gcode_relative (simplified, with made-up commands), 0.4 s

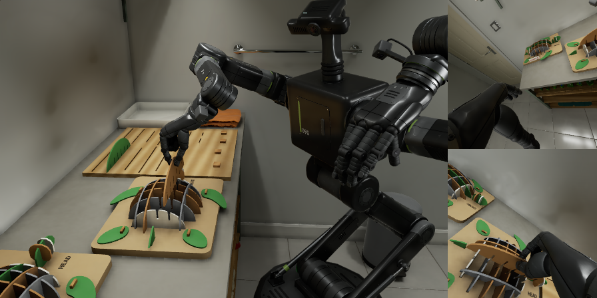R 561 1 966, 7 -4 -100, 81 -58 8, 0, tips 15 41 125, 16 56 125, 6 44 68, -10 41 61, -21 41 55. L 378 472 1109, 0 0 -100, -100 0 0, 96, tips 15 12 123, 21 -106 124, 4 -106 125, -13 -107 122, -28 -104 102. Base. Camera 818 863 1362, -39 -84 -38, -90 43 -1

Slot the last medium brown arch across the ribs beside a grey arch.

T1 G91 G1 X-1.6 Y0.9 Z-12.5 A0.6 B-0.2 C1.0 S0.0
